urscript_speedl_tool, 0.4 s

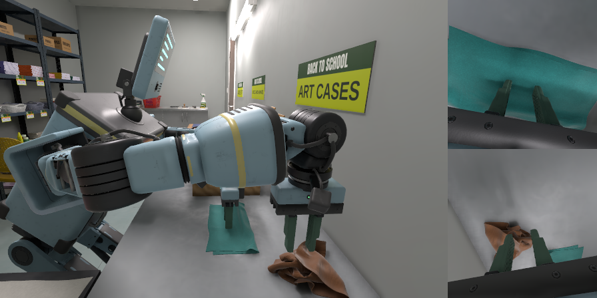R 143 265 373, 0 100 5, -100 1 -7, 29. L 19 378 639, 0 100 -1, -7 1 100, 36. Base. Camera 398, 0 23 97, 100 -2 0

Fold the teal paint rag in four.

speedl(in_tool([0.000, 0.000, 0.000, 0.00, 0.00, 0.00]), a=5) # right
rq_move(189) # right
speedl(in_tool([-0.002, -0.002, 0.015, 0.00, 0.00, 0.00]), a=5) # left
rq_move(172) # left
set_base([0.000, 0.000, 0.000])
